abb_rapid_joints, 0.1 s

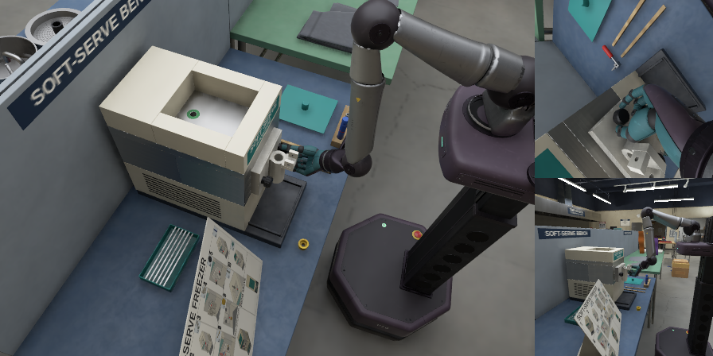R joints -10 73 17 112 -141 68 -37, 538 89 255, 100 -4 -3, -4 -34 -94, 20, tips 10 23 124, 21 71 125, 6 45 70, -10 42 62, -21 41 56. Torso joints 901. Base. Camera 405 802 1188, 14 -53 -83, -95 -31 4
MoveAbsJ [-10.4,73.3,17.5,112.3,-140.6,68.1,-37.1], vmax, fine, tool0;
g_MoveTo 19.7;
Set_thumb [9.6,23.0,124.5];
Set_index [21.0,70.8,125.4];
Set_middle [6.4,44.6,69.8];
Set_ring [-10.2,41.7,62.1];
Set_little [-21.4,40.7,56.1];
Set_torso [900.7];
Set_base [0.0,0.0,0.0];

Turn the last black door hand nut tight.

g_MoveTo 7.9;
Set_thumb [-3.4,32.0,124.5];
Set_index [33.0,61.8,125.4];
Set_middle [6.4,44.6,69.0];
Set_ring [-10.3,41.6,62.2];
Set_little [-21.0,40.8,56.1];
